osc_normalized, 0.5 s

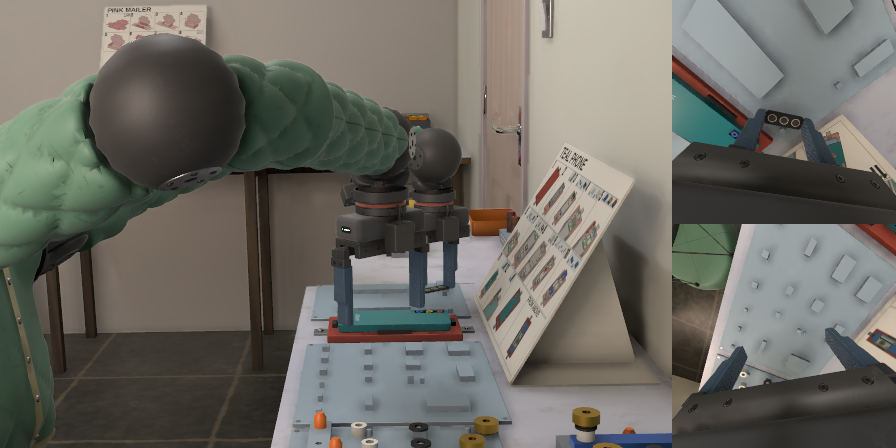R 631 126 929, 0 0 -100, 62 78 0, 110. L 650 484 869, 0 0 -100, 70 71 0, 51. Camera 856 -1072 1269, -23 96 -19, 97 23 -3

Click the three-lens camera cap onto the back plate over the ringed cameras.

[0.000, 0.000, 0.000, 0.000, 0.000, 0.000, -0.99, 0.010, -0.310, -0.013, 0.000, -0.003, -0.564, 0.12]
